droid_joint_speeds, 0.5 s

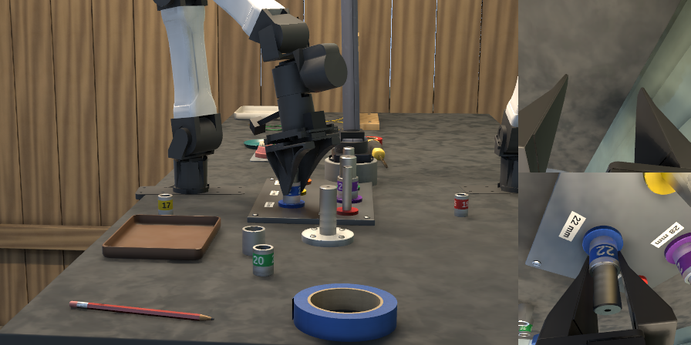R joints 48 -8 130 44 92 9, 221 -119 42, 19 17 -97, -63 77 0, 28. L joints 0 25 76 79 90 2, 397 296 112, -1 -1 -100, -3 100 -1, 75. Camera 1617 -162 349, -98 -1 -20, -1 100 0

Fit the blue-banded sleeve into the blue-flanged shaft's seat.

[0.00, 0.00, 0.00, 0.02, 0.00, 0.00, 0.37, 0.00, 0.00, 0.00, 0.00, 0.00, 0.00, 0.00]
